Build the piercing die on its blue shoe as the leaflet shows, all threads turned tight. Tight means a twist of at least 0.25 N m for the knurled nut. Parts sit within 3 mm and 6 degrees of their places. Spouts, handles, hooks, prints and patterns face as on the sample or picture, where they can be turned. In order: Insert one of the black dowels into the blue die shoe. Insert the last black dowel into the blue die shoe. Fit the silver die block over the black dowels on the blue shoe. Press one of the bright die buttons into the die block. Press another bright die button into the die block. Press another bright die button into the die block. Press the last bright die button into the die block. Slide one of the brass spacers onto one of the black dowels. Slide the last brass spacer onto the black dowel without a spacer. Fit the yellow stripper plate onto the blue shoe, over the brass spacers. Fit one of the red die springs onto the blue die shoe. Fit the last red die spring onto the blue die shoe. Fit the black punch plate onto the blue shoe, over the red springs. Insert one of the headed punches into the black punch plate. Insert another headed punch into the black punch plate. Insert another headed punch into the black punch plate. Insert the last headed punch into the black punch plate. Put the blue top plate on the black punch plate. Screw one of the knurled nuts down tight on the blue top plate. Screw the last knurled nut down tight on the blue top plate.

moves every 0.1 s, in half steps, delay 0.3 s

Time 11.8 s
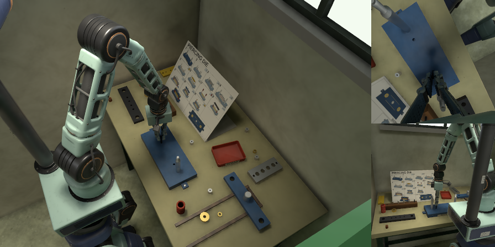C553 R478752424500600500402500478007e455603393

R500504497
R500502500500500500510
R500500500500500500506
hold
hold
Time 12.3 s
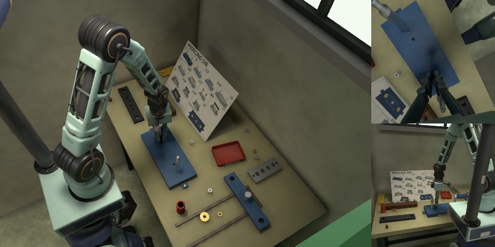C553 R479752424500600501402500478007e455603393

R500498500
R500490500e487496501
R500482500e482490495
R498478499498500499500e485488487
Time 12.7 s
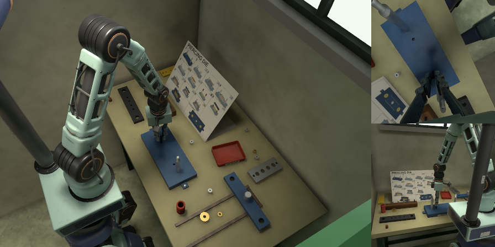C553 R479752424500600500402500478013e455603393

R500478497e489490485
R501484498e492494490
R500492500e496498495
Re498500499
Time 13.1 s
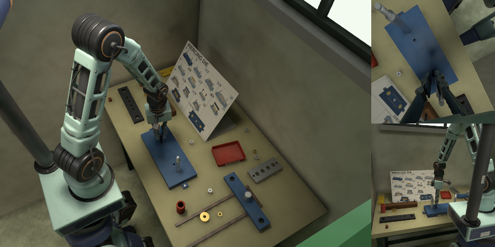C553 R478748423500600500402500478013e452601390

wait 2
R502500501500500500487
hold
R500500500
hold
